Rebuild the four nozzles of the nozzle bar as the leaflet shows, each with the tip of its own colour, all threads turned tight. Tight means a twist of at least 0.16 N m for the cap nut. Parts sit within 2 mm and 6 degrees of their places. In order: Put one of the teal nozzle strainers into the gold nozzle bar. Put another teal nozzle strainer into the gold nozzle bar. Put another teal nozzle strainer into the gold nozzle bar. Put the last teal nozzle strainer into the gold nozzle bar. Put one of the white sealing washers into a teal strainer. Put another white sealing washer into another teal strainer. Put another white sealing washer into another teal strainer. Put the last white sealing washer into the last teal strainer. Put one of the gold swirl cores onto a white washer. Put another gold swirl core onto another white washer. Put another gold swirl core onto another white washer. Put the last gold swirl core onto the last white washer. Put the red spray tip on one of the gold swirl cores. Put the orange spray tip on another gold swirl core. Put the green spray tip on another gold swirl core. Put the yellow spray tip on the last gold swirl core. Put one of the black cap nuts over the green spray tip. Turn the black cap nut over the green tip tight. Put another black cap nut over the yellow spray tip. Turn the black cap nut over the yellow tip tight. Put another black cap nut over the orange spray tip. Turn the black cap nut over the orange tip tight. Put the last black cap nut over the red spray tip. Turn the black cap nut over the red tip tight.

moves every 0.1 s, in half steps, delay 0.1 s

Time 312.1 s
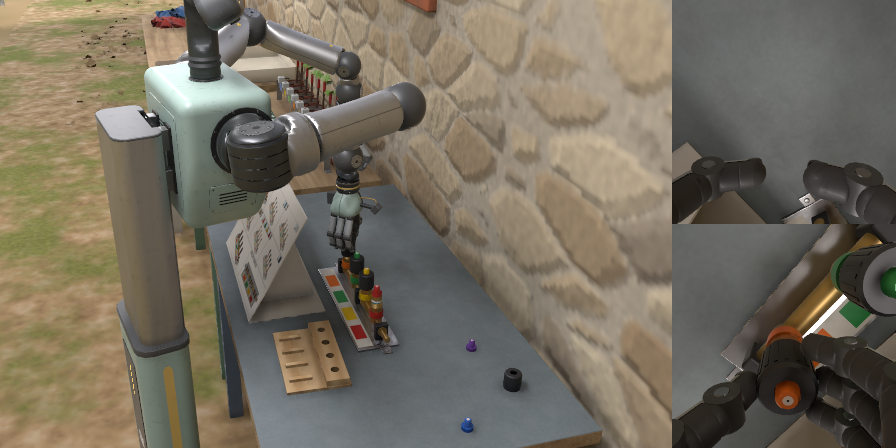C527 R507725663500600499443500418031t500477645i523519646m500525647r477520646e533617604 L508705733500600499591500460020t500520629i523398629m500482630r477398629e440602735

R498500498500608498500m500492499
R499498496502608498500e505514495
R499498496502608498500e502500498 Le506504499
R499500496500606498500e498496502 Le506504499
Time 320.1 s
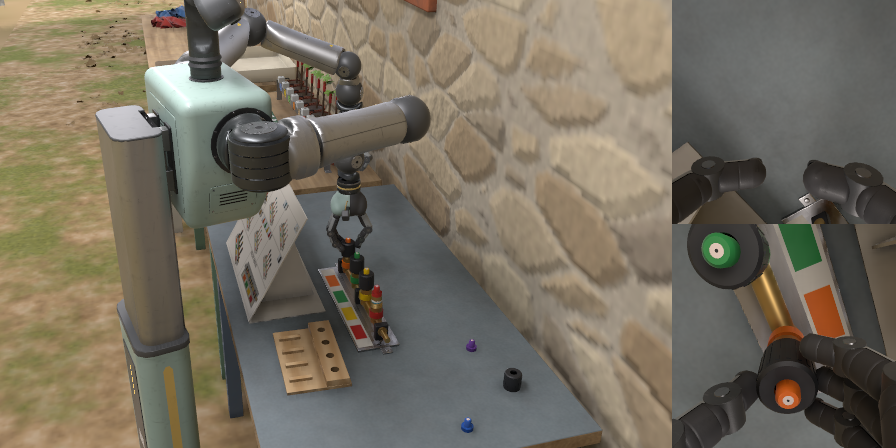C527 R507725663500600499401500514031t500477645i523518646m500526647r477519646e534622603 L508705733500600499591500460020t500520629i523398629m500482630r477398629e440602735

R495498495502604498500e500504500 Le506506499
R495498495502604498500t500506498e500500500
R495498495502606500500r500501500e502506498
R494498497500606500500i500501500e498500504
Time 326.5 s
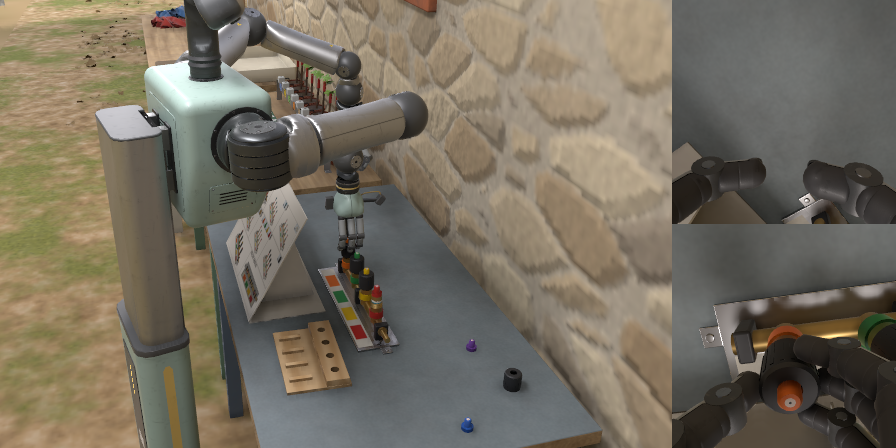C527 R507725663500600499511499401031t500478644i523515645m500527647r477515645e533620604 L508705733500600499591500460020t500520629i523398629m500482630r477398629e440602735

R499498496500604498500t500503499i500502500e498500504
R500498496500606498500t500503499i500502500m500492498r500502500e498498504 Le504500499
R500498496500606498500t500503499r500502500e500504502
R500498496500606498500e498500500
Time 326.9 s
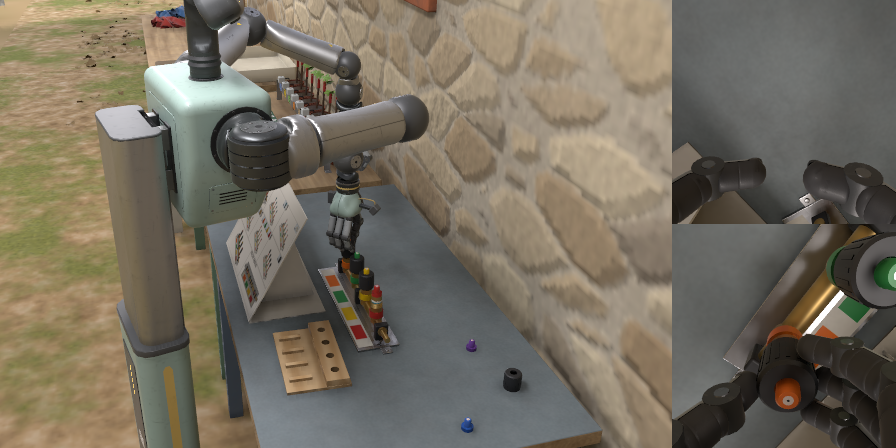C527 R507725663500600499437500422031t500477645i523517645m500525647r477517646e534622603 L508705733500600499591500460020t500520629i523398629m500482630r477398629e440602735

R500498496502606498500t500505498e502504500
R499498496502606498500t500507498i500499500m500492498r500499500e502502500
R499498496500606498500t500508498r500498500e498496502 Le508504499
R499498496500604498500t500509498i500498500m500492498e500500502 Le508504499
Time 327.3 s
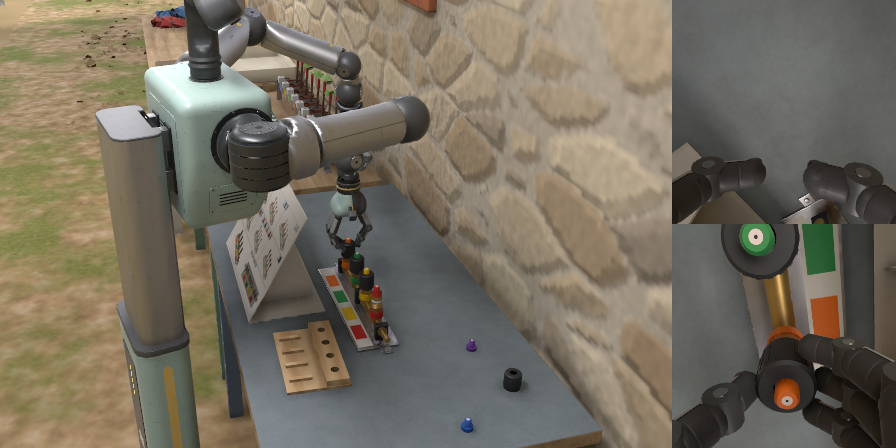C527 R507726663500600499400500491031t500477645i523518645m500525647r477518646e534622603 L508705733500600499591500460020t500520629i523398629m500482630r477398629e440602735

R497498494502604498500i500499500e502502498
R497496494502604498500t500508498e502502498
R497498496500606500500t500507498e500500502 Le506504499
R495498495500606500500t500505498i500501500m500493498r500501500e500504502 Le506504499
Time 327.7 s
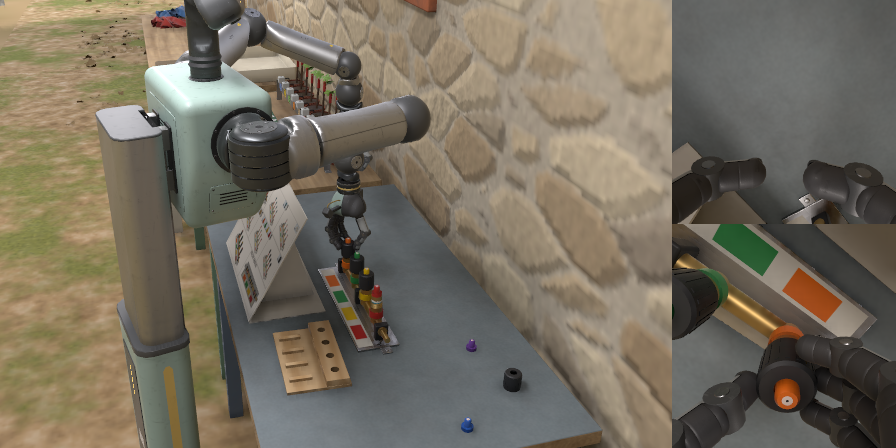C527 R507725662500600499424501565030t500477645i523516645m500525647r477516646e534622602 L508705733500600499591500460020t500520629i523398629m500482630r477398629e440603735

R495496495502606498500e498498502 Le506506499
R494498497502606498500t500504499i500502501m500493499e500502502
R494498497500604498500e498500504 Le508500497
R494498497500604498500t500505499i500501500m500494499e500506502 Le506498497
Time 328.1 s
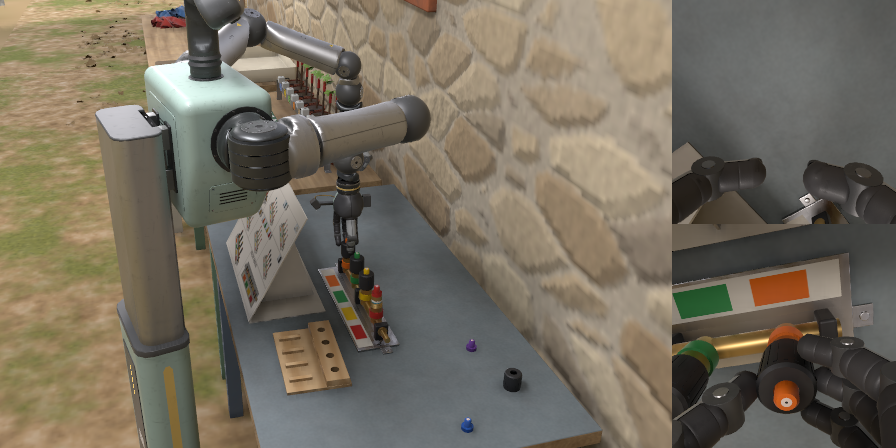C527 R507725662500600499493501600031t500476645i523518646m500525647r477517646e534622602 L508705733500600499591500460020t500520629i523398629m500482630r477398629e440603735

R496498498502592498500t500502499i500499499m500497499
R496498498502574498500t500500499m500500499
R498498498500546500500t500499500i500500499r500501500
R498498498500518500500t500499500i500501500m500500499
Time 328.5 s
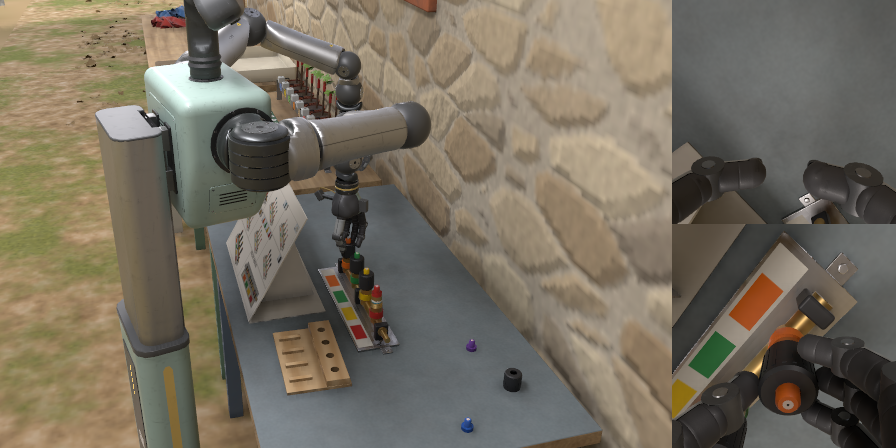C527 R506725662500600499553500585033t500476645i523517645m500527647r477517646e535625602 L508705733500600499591500460020t500520629i523398629m500482630r477398629e440602735

Rt500498500i500502500m500501500r500502500
Rt500497500i500503501m500502500r500503500
Rt500494500i500508501m500505500r500507500
Rt500494500i500510501m500505500r500510501
Ri500509501m500503500r500509501
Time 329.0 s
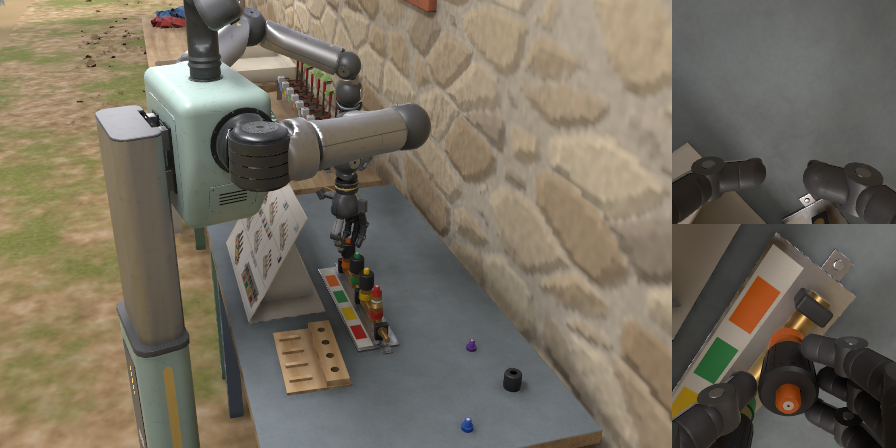C527 R506725662500600499556501583038t500473645i523520646m500529647r477520646e535626602 L508705733500600499591500460020t500520629i523398629m500482630r477398629e440602735

Rm500500499
R500498498500498500500m500498499r500503500
R500498498500476500500i500502500m500498500
R500498496500448500500r500501500e497484508
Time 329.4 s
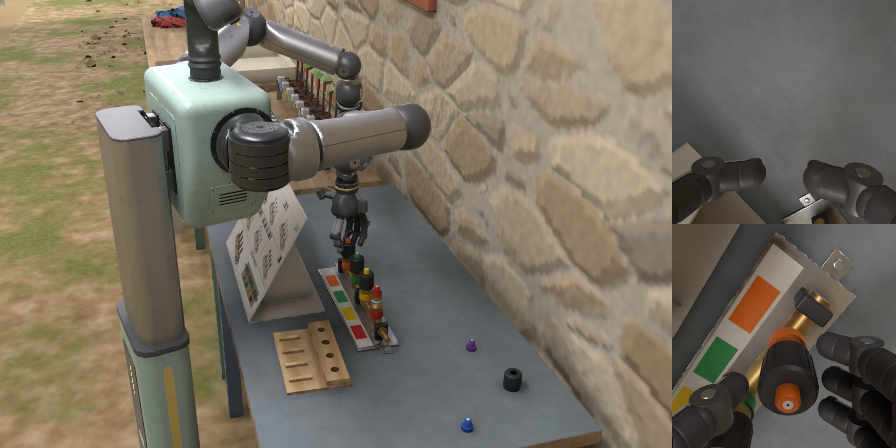C527 R506725662500600499555501583044t500469645i523529647m500531646r477529647e535626602 L508705733500600499591500460020t500520629i523398629m500482630r477398629e440602735

R500498496500422502500
R500498496500402502500e493466509
R502498496500394502500
R500500498500392502500
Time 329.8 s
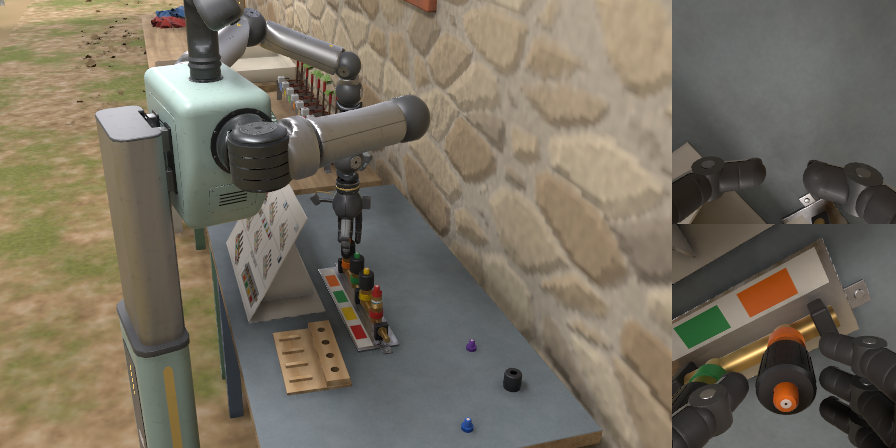C527 R507725662500600499503501600044t500469645i523530647m500530647r477529647e534620603 L508705733500600499591500460020t500520629i523398629m500482630r477398629e440602735

R500500498500392502500e489470511
R502498498500392502500
R500498498500392502500e482466516
R500496500500392502500
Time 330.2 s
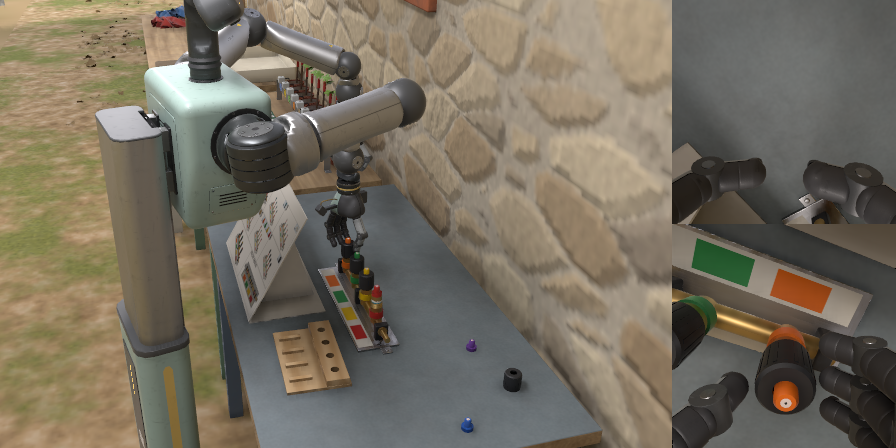C527 R507726662500600499429500571044t500469645i523530647m500530647r477529647e532613605 L508705733500600499591500460020t500520629i523398629m500482630r477398629e440603735

R500498500500392500500
R498500498500390500500e493492505
R498498498500392502500e500508502
R498498498498392502500e500506502
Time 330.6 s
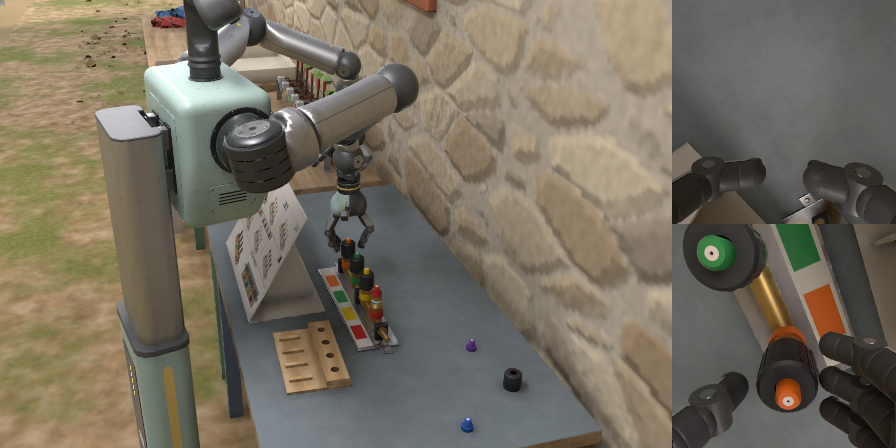C527 R507725663501600500400501496044t500469645i523530647m500530647r477529647e529607607 L508705733500600499591500460020t500520629i523398629m500482630r477398629e440602735

R498498500500392502500e495502505
R496498500500390502500e498506504
R498498498500392502500e498504504
R498498498500392502500e495502505
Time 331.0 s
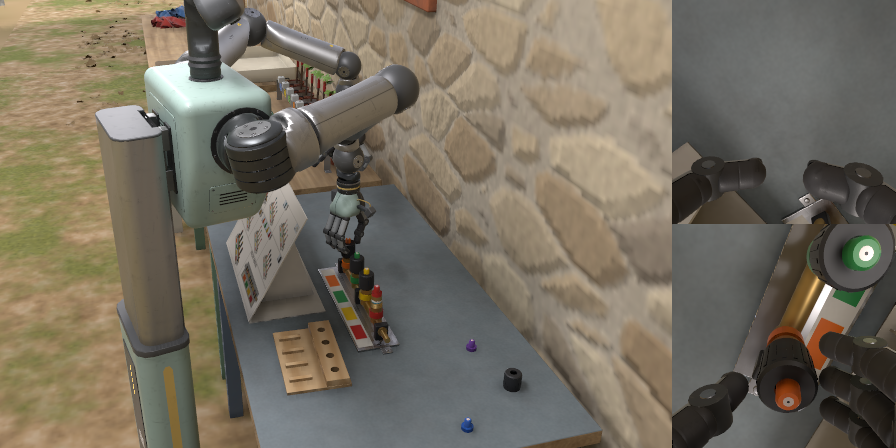C527 R507725663500600499435499424044t500469645i523530647m500530647r477529647e529608608 L508705733500600499591500460020t500520629i523398629m500482630r477398629e440602735

R498498498500392500500e498506504
R497498496500392502500e500508502
R497498496500392502500e500500500
R499498496500392502500e498500502
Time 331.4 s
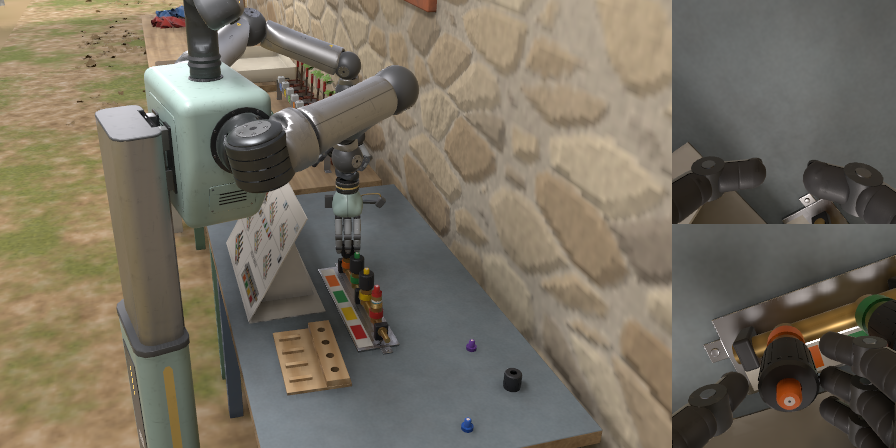C527 R506725663500600499511499401044t500469645i523530647m500530647r477529647e528608608 L508705733500600499591500460020t500520629i523398629m500482630r477398629e440602735

R497498496500392502500e500502500
R497498496500392502500e500500500
R499500496500390502500e500504502
R499500494500394502500
